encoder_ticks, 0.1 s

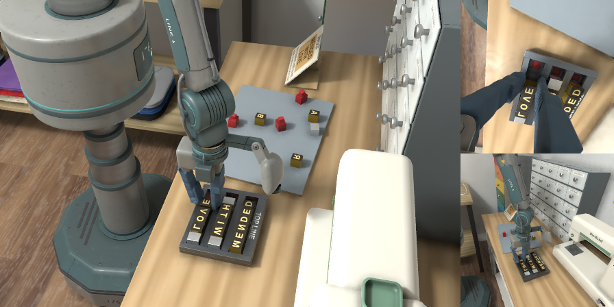R joints 49 56 104 0 20 51, 377 -402 798, 0 -1 -100, 99 -17 0, 23. Torso joints 266. Camera 489 -1059 1581, -8 71 -70, 100 9 -2
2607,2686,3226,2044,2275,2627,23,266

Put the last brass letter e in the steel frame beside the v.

2607,2692,3223,2043,2270,2628,0,266
